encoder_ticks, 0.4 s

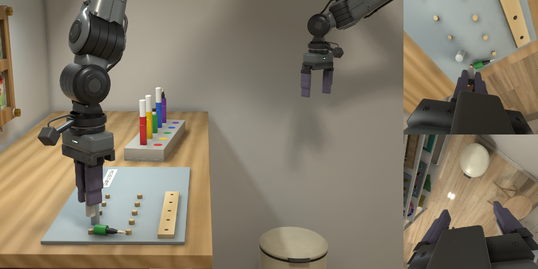R joints -58 12 -3 122 -8 -63 29, 80 -250 139, 0 0 -100, -17 -99 0, 94. L joints 8 72 -114 51 17 19 10, 1 723 81, 1 0 -100, -100 7 -1, 16. Torso joints 696. Base. Camera -761 1309 437, 63 -74 -25, -76 -65 0
1392,2185,2008,3439,1955,1326,2381,94,2136,2871,747,2631,2239,2269,2157,16,696,0,0,2048

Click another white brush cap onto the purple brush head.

1392,2186,2008,3440,1955,1325,2381,94,2278,3042,789,2961,2054,2130,2153,0,696,0,0,2048
